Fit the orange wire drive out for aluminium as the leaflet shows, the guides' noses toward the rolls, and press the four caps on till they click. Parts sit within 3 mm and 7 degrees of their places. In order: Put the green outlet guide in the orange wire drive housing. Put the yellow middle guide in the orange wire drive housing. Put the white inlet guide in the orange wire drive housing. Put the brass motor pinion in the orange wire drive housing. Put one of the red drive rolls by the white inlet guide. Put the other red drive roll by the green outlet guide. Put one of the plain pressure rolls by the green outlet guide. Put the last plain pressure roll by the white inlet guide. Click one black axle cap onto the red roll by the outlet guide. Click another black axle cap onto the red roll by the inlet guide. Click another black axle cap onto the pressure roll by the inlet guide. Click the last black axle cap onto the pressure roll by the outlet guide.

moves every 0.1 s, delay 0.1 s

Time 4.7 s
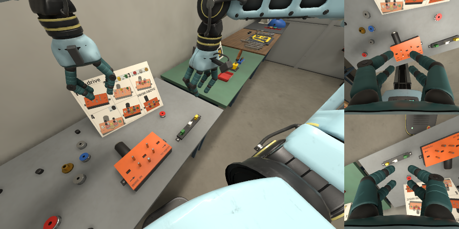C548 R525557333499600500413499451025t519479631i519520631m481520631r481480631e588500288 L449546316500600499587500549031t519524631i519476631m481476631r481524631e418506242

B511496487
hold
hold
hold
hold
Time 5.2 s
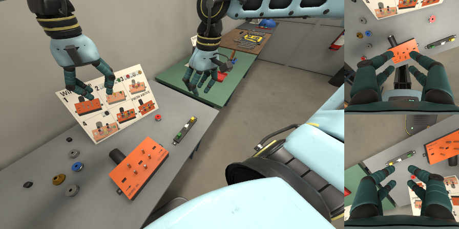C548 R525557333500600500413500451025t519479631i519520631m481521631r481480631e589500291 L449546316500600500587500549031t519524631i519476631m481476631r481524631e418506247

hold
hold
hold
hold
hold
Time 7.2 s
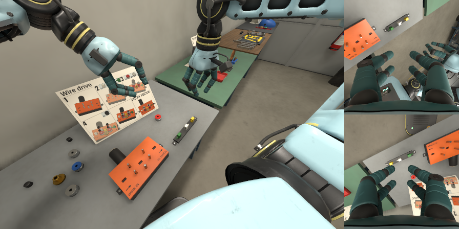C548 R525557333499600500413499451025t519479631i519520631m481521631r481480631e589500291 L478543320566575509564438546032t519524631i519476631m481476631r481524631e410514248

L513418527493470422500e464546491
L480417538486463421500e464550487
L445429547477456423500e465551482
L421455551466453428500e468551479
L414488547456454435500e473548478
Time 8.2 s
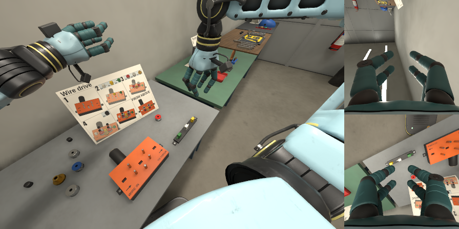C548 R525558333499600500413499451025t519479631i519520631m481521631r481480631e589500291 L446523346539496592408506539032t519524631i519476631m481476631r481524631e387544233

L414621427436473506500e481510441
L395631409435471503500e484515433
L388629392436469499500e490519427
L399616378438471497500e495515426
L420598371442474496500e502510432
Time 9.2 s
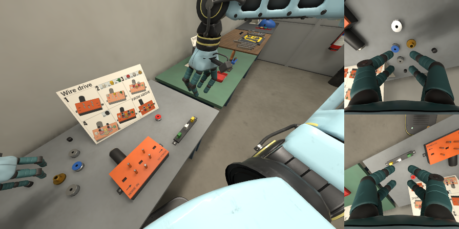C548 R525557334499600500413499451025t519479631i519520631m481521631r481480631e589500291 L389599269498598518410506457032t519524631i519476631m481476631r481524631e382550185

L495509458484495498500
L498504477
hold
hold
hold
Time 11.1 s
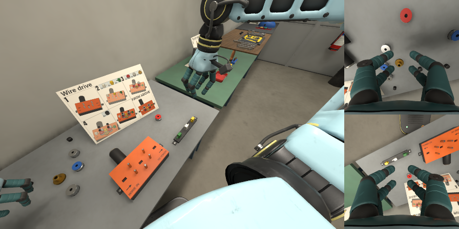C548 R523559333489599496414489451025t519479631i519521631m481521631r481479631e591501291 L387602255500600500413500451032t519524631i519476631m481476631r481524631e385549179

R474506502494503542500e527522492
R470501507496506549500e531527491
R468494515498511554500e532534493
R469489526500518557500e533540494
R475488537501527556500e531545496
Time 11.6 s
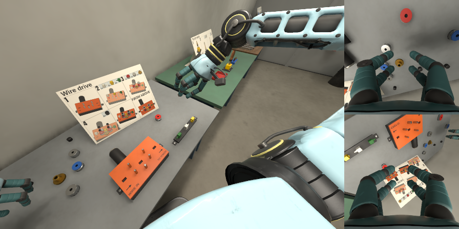C548 R510560335435575493434438458026t519479631i519521631m481521631r481479631e601509288 L387602255500600500413500451032t519524631i519476631m481476631r481524631e384549179

R485495547500536552500e529552499
R496510553496543543500e524555503
R505534552491547531500e518557508
R509564541484548516500e512557512
R508593522476545500500e503556519
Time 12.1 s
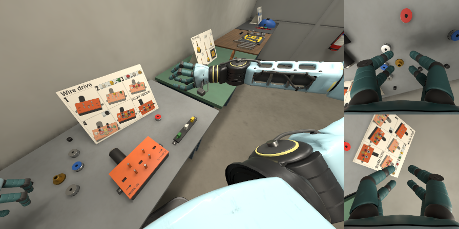C548 R504561355409524533470406486026t519479631i519521631m481521631r481479631e611528288 L387602255500600500413500451032t519524631i519476631m481476631r481524631e384549179

R506609501469539486500e498553524
R505606489465532476500e488546529
R505587486464525470500
R505564484464519468500e474531539 Le500501501
R505543479464512467500e470524540
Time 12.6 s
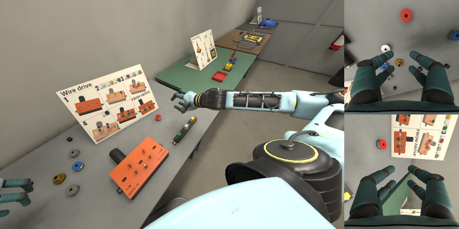C548 R507598358440558555458418539026t519479631i519521631m481521631r481479631e610548297 L387602255500600500413500451032t519524631i519476631m481476631r481524631e384549179

R504526470465505467500e468515539
R504512462467498468500e466507537
R505501458470494469500e466502534
R506493458474490472500e467496530
R507488461477489475500
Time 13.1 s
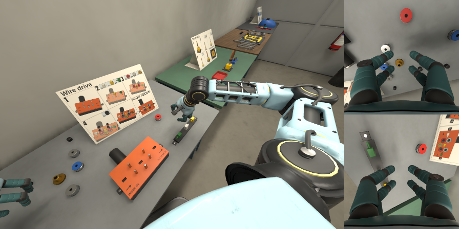C548 R510608346475594524434466567026t519479631i519521631m481521631r481479631e599554310 L387602255500600500413500451032t519524631i519476631m481476631r481524631e384550179

R508485468481489479500
R508485475486490483500
R506488482490493488500
hold
R502496495
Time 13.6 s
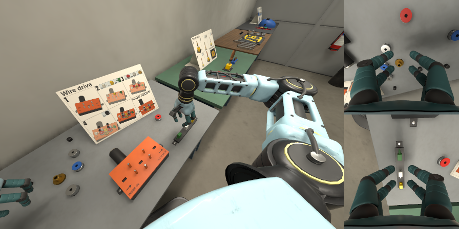C548 R514603334498600502421498561026t519479631i519521631m481521631r481479631e590552318 L387602255500600500413500451032t519524631i519476631m481476631r481524631e385550179

hold
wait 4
R502500500
hold
hold
hold
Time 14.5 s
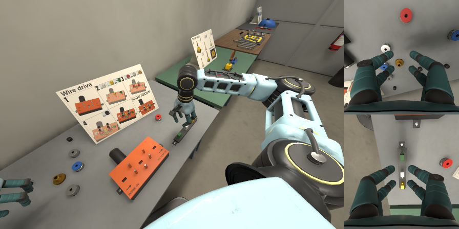C548 R514603334500600500420500561026t519479631i519521631m481521631r481479631e589552318 L387602255500600500413500451032t519524631i519476631m481476631r481524631e385550179

hold
R501510499
R501521499
R501532499
R501538499500499500500
R501537499e497506501
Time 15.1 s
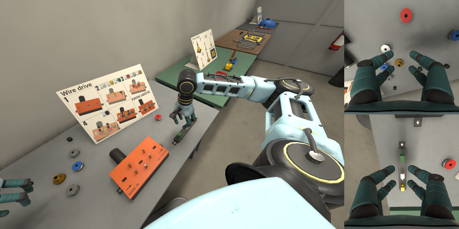C548 R514608334500600500420500561026t519479631i519521631m481521631r481479631e589554318 L387602255500600500413500451032t519524631i519476631m481476631r481524631e385550179

R501533499e497505501
R501525500e497504501
R501518499e499505500
hold
R501505499
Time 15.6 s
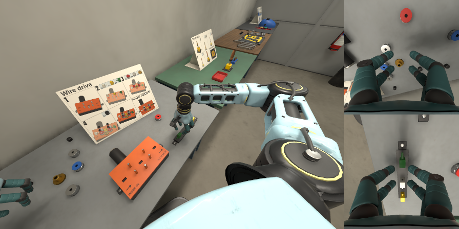C548 R514620334500600500420500560026t519479631i519521631m481521631r481479631e589556318 L387602255500600500413500451032t519524631i519476631m481476631r481524631e385550179

hold
hold
hold
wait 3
R500509501
R500518502
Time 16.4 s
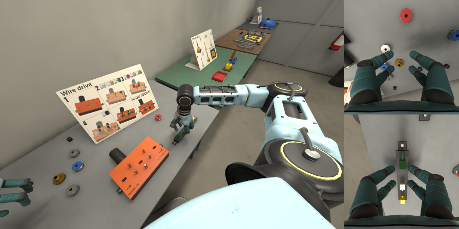C548 R514621334500600500420500560026t519479631i519521631m481521631r481479631e589556318 L387602255500600500413500451032t519524631i519476631m481476631r481524631e385550179

R500522502
R500520501t500505500i500494500m500494500r500506500
R501514500
R501509499t500505500
Rt500505500i500494500m500494500r500506500
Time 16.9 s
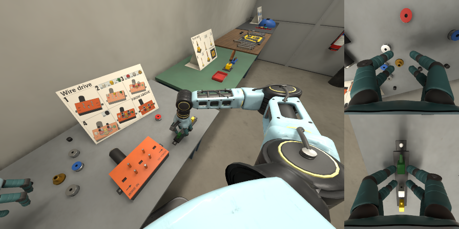C548 R514628335500600500420500560017t519483631i519516631m481516631r481484631e587559318 L387602255500600500413500451032t519524631i519476631m481476631r481524631e385550179

Rt500505500
Rt500506497i500490496m500490496r500510496
Rt500511495i500481491m500483492r500517492
Rt500514493i500476488m500480489r500520489
Ri500477488
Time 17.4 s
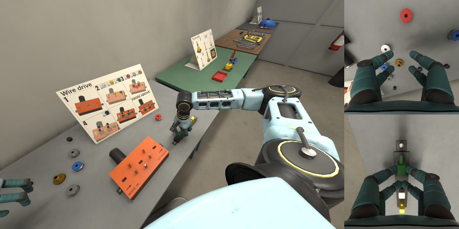C548 R514629335500600500420500560011t519486630i519513631m481506628r481494628e587559318 L387602255500600500413500451032t519524631i519476631m481476631r481524631e385550179

Rt500515493i500476487m500485491r500515491
Rm500485491r500515491
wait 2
R500488499
R499475498
R493458495
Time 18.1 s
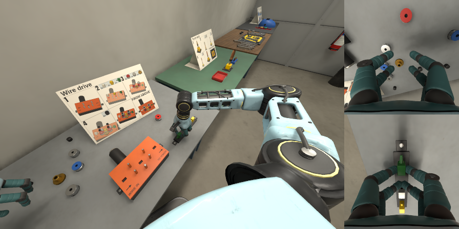C548 R514629335500600500420500560010t519487630i519513631m481505628r481495628e588559318 L387602255500600500413500451032t519524631i519476631m481476631r481524631e385550179

R485449489
R471449481
R458455472
R447467466e449495523
R441478462e440495523
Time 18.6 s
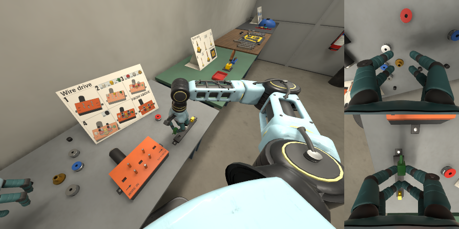C548 R506611330500600500420500560010t519487630i519513631m481505628r481495628e583555322 L387601255500600500413500451032t519524631i519476631m481476631r481524631e384550179

R442491462
R448503464500500500500
R462516473
R477526483
R490527492
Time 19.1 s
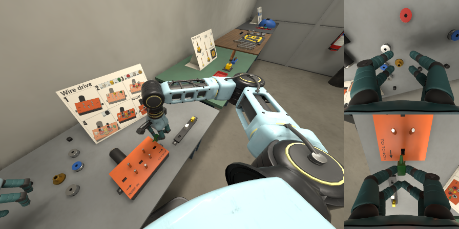C548 R486608316501600500420501560010t519487630i519513631m481505628r481495628e561555328 L387601255500600500413500451032t519524631i519476631m481476631r481524631e385550179

R498522497
R501514498
hold
hold
hold
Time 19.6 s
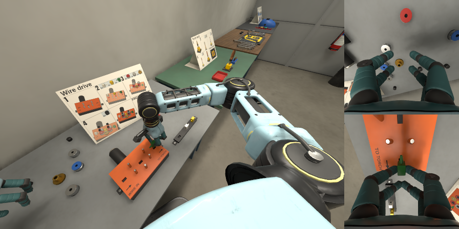C548 R483616314501600500420500560010t519487630i519513631m481505628r481495628e558559328 L387601255500600500413500451032t519524631i519476631m481476631r481524631e385550178

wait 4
R501501499
R501502499
R502503498
R502504499
R502505499
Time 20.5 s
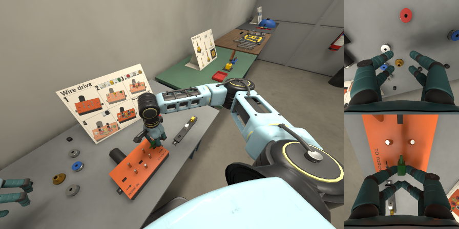C548 R483616314500600500420500560010t519487630i519513631m481505628r481495628e558559328 L387601255500600500413500451032t519524631i519476631m481476631r481524631e385550179

R501506500
R501505500
hold
hold
hold
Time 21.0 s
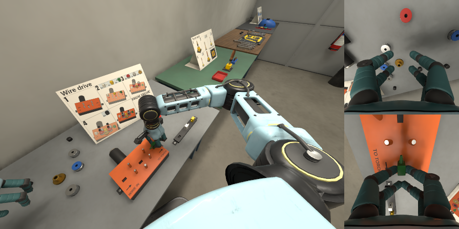C548 R483618314500600500420500560010t519487630i519513631m481505628r481495628e558560328 L387601255500600500413500451032t519524631i519476631m481476631r481524631e385550179

hold
R501503499
R501505499
R501505499
Rt500511496i500481491m500488494r500512494
Rt500504498i500493497m500496498r500504498
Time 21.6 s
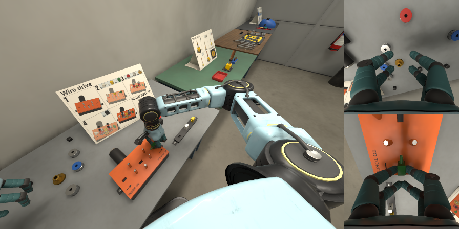C548 R483620314500600500420500560010t519487630i519513631m481505628r481495628e558561328 L387601255500600500413500451032t519524631i519476631m481476631r481524631e385550179

Rt500499500i500501500m500501500r500499500
Rt500497500i500503500m500503500r500497500
Rt500495500i500505500m500505500r500495500
Rt500494500i500506500m500509501r500491501
Rm500510502r500490502
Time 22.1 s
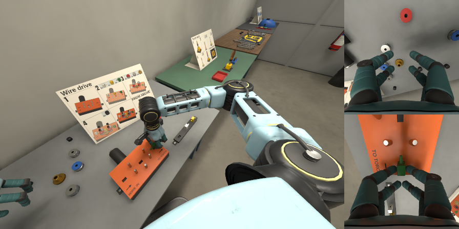C548 R483620314500600500420500560018t519482630i519517631m481509628r481491628e558561328 L387601255500600500413500451032t519524631i519476631m481476631r481524631e385550179

Rt500499501m500508502r500492502
Ri500501500m500506502r500494502
hold
hold
hold
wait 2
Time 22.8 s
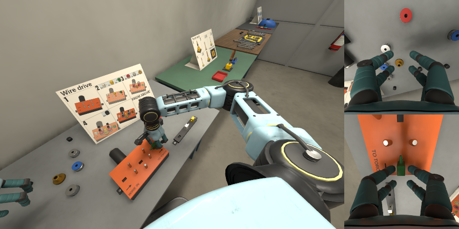C548 R483620314500600500420500560024t519480631i519520631m481520631r481481631e558561328 L387601255500600500413500451032t519524631i519476631m481476631r481524631e385550179

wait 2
R502487500
R504476502500498500500
R509472507500492500500
R516476513500484500500
R521485519500479500500
R525491523500476500500t500496500i500503500m500504500r500496500
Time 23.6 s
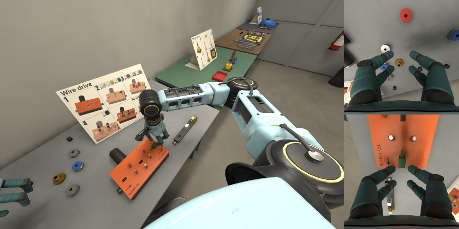C548 R485613316500600500416500554024t519480631i519520631m481520631r481481631e561558328 L387601255500600500413500451032t519524631i519476631m481476631r481524631e385550179

R527495525500476500500
R527497525500475500500e527493494
R527498525500475499500e525492494
R527498525500475499500
R527499525500475500500
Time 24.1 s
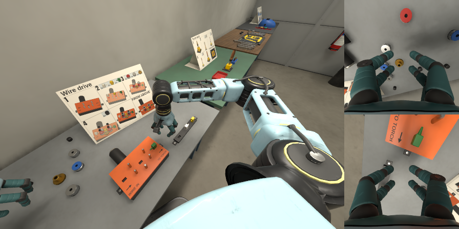C548 R494611325500600500403500524030t519476631i519523631m481523631r481477631e571556326 L387602255500600500413500451032t519524631i519476631m481476631r481524631e385550178

R527499525500475500500
R527500525500475500500
R527500525500476500500
R527501525500476500500
R527502525500476500500
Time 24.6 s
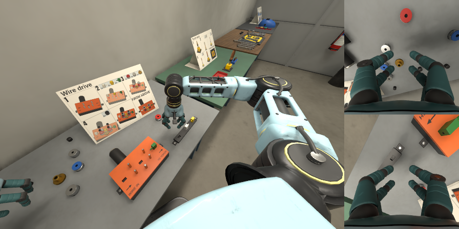C548 R504611336500600500400500490031t519476631i519523631m481523631r481477631e580554323 L387602255500600500413500451032t519524631i519476631m481476631r481524631e385550178

R527503525501475500500
R527504525501475500500
R527505525501475500500
R527506525500475499500
R527506525500475499500
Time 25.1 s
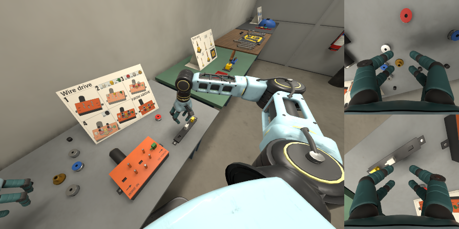C548 R514612346499600500409499458031t519476631i519523631m481523631r481477631e587554320 L387602255500600500413500451032t519524631i519476631m481476631r481524631e385550179

R527506525500475500500
R527506525501475500500
R526507524501476500500
R522511520501479500500
R517516515500484500500
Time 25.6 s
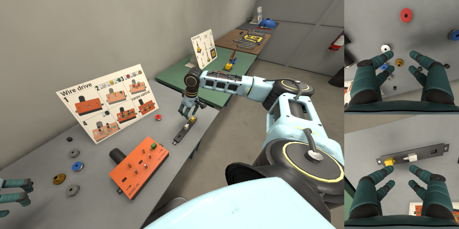C548 R524615356500600500428500430031t519476631i519523631m481523631r481477631e590554317 L387602255500600500413500451032t519524631i519476631m481476631r481524631e385550178

R511517509500490500500
R506515504
R503510501
hold
R501502499501500500500
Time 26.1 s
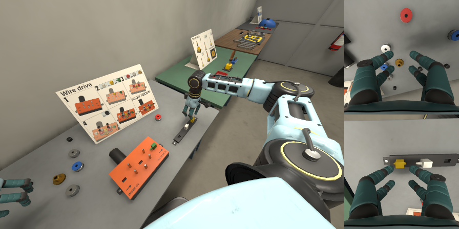C548 R528621360500600499439499420031t519476631i519523631m481523631r481477631e591555317 L387602255500600500413500451032t519524631i519476631m481476631r481524631e384550178

R500500499
hold
hold
hold
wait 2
R500507502e496498503
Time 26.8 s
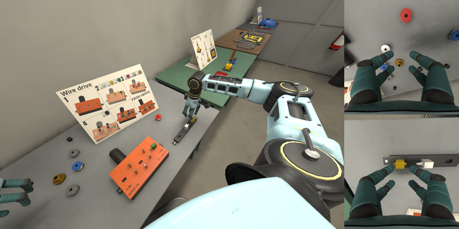C548 R528621361500600500439500420031t519476631i519523631m481523631r481477631e591556317 L387602255500600500413500451032t519524631i519476631m481476631r481524631e384550178

R500513504500499500500
R500517504
R500517502t500506500i500495500m500495500r500505500
R500513500
R500509499i500495500m500495500r500505500
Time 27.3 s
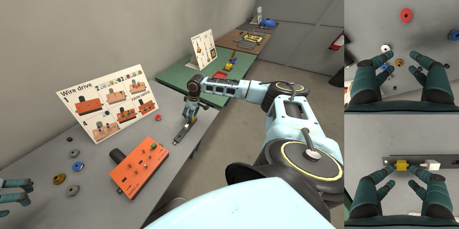C548 R528627362500600500440500420026t519479631i519521631m481522631r481478631e589556318 L387602255500600500413500451032t519524631i519476631m481476631r481524631e385550178

Rt500505500i500495500m500495500r500505500
Rt500502500i500498500m500498500r500502500
Rt500506498i500492497m500492497r500508497
Rt500511495i500483493m500485494r500515494
Rt500515493i500477489m500480490r500520490
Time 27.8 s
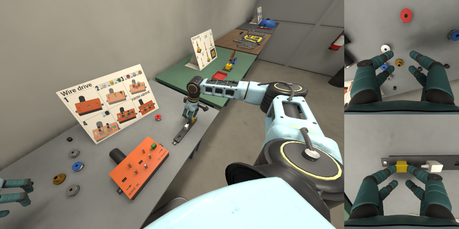C548 R528628362500600500440500420018t519483631i519518631m481515630r481486630e589557318 L387602255500600500413500451032t519524631i519476631m481476631r481524631e384550179

R501500499i500478490m500485493r500515493
Rt500515494i500477490m500489495r500511495
Rm500490496r500510496
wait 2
R500488499
R499476497t500514495i500478491m500491495r500509495
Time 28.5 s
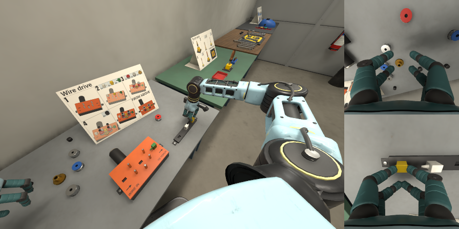C548 R528628362500600500440500420016t519485630i519517631m481506627r481494627e589557318 L387602255500600500413500451032t519524631i519476631m481476631r481524631e385550178

R493462492
R485455484
R472458471t500513495i500479491m500492496r500508496
R461465461t500512496i500480492m500493497r500507497
R454473454i500481492m500494497r500506497
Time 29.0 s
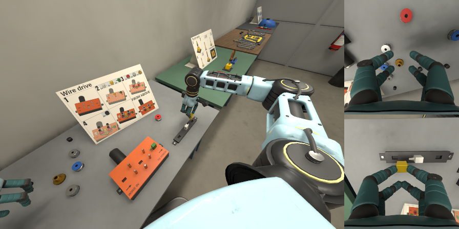C548 R523614356500600500440500420016t519485630i519517631m481506627r481494627e590554318 L387602255500600500413500451032t519524631i519476631m481476631r481524631e384550178

R451478450t500511496e477497514
R449482448i500482493m500495498r500505498e471497516
R449484447t500510496i500483493m500496498r500504498e466497517
R448487447e458497518
R448489447i500484494
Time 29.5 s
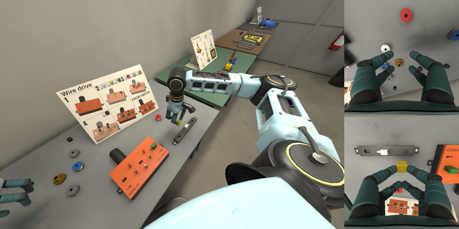C548 R504606337500600501440501420017t519484631i519517631m481506627r481494627e581553323 L387602255500600500413500451032t519524631i519476631m481476631r481524631e385550179

R448492447t500509497m500497498r500503498
R448495446
R448498446
R448501446500500501500
R449503447t500510496i500483493m500495498r500505498e438501502
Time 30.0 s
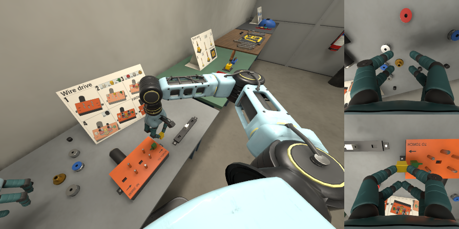C548 R483604317501600500440501420017t519484631i519517631m481507627r481494627e561553329 L387602255500600500413500451032t519524631i519476631m481476631r481524631e385550179

R450505448
R455509453
R462514460t500511496i500482493m500494498
R475522473
R487526484
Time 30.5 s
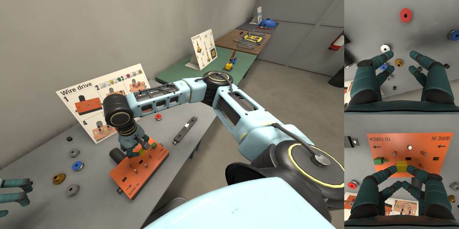C548 R466606298501600501440501420017t519484631i519517631m481506627r481494627e538553328 L388601255500600500413500451032t519524631i519476631m481476631r481524631e385550179

R495524493
R500519497
R501511500t500510497i500483494m500496498
hold
R501502500
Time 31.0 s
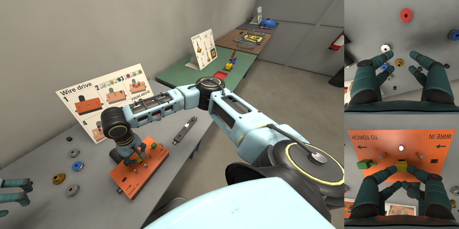C548 R463614295500600500440500420017t519484631i519517631m481506627r481494627e533557326 L388601255500600500413500451032t519524631i519476631m481476631r481524631e385550179

Rt500509497i500484494m500497499r500503499
Ri500485494m500498499r500502499
Rt500508497i500486495m500499499
Ri500487495m500500499r500501499
Rt500507498r500501500
Rm500499500
Rt500509497i500486494m500497499r500502499
Rr500503499
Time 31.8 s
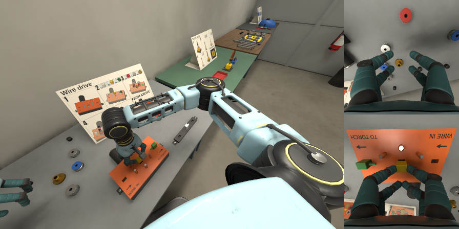C548 R463615296500600500440500420017t519484631i519517631m481507628r481493628e533558326 L388601255500600500413500451032t519524631i519476631m481476631r481524631e385550179

Ri500486495r500502499
Rt500509497i500487495m500498499
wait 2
R502500499t500508497i500488496m500499500r500501500
R503501499
R503503499
R502504500
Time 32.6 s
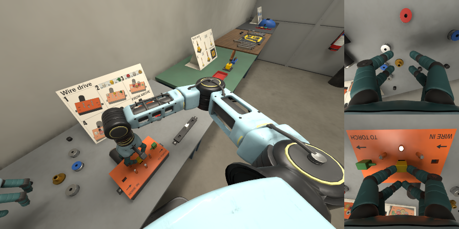C548 R463615296500600500440500420017t519484631i519517631m481507628r481493628e534558326 L388601255500600500413500451032t519524631i519476631m481476631r481524631e385550179

R502505500
R501505500
R501504499
hold
hold
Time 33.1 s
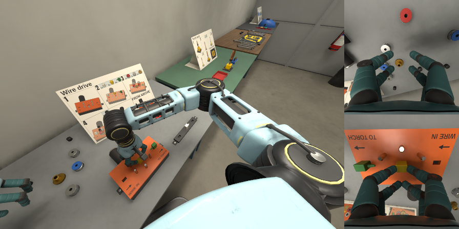C548 R463617296500600500440500420017t519484631i519517631m481507628r481493628e534559326 L388601255500600500413500451032t519524631i519476631m481476631r481524631e385550179

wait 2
R502503500
R502505500
R502506500
Rt500505498i500491496r500501499
Rt500502500i500497499m500499500r500501500
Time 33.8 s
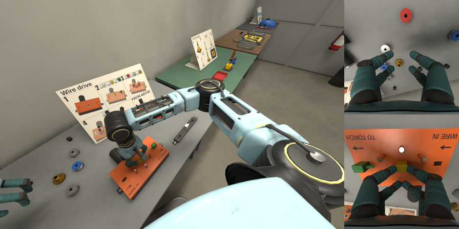C548 R463618296500600500440500420017t519484631i519517631m481507628r481493628e534559326 L388601255500600500413500451032t519524631i519476631m481476631r481524631e385550179

R501501499t500499500i500501500m500501500r500499500
Rt500497500i500503500m500503500r500497500
Rt500495499i500505500m500506500r500494500
Rt500493500i500507500m500511502r500489502
Ri500505500m500511502r500488502
R502499500t500498500i500501500m500510502r500490502
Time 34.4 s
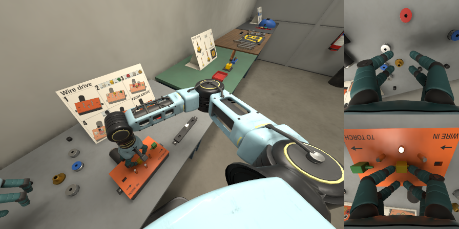C548 R463619295500600500440500420027t519479631i519522631m481512628r481488628e534560326 L388601255500600500413500451032t519524631i519476631m481476631r481524631e385550179

Rr500494502
Rt500501500m500504501r500496501
hold
hold
hold
hold
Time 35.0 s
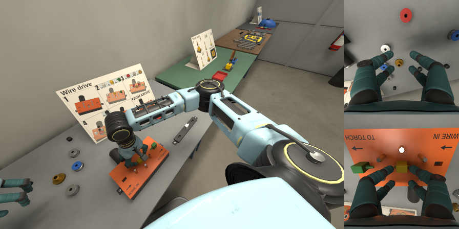C548 R463619296500600500440500420030t519477631i519523631m481522631r481477631e534560326 L388601255500600500413500451032t519524631i519476631m481476631r481524631e385550179

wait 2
R502487500
R504476502500498500500
R512474508500491500500
R520480514500484500500
R528489520500479500500
R531494523500477500500e535492506
